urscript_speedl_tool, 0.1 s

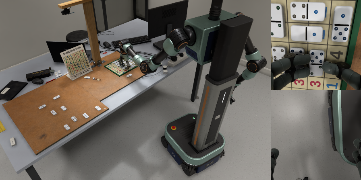R 750 1346 1369, 0 100 0, -92 0 -40, 126, tips 0 -75 146, 12 74 147, -12 74 147. L -123 1029 1534, -5 100 6, 68 8 -73, 18, tips 0 19 130, 12 -16 131, -12 -16 131. Base. Camera 1793, -2 64 77, 100 3 0

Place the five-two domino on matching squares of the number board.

speedl(in_tool([0.000, 0.000, 0.000, 0.00, 0.00, 0.00]), a=5) # right
rq_move(0) # right
set_thumb([0.000, 0.000, 0.000]) # right
set_index([0.000, 0.000, 0.000]) # right
set_middle([0.000, 0.000, 0.000]) # right
speedl(in_tool([0.000, 0.000, 0.000, 0.00, 0.00, 0.00]), a=5) # left
rq_move(249) # left
set_thumb([0.000, 0.000, 0.000]) # left
set_index([0.000, 0.000, 0.000]) # left
set_middle([0.000, 0.000, 0.000]) # left
set_base([0.000, 0.000, 0.00])
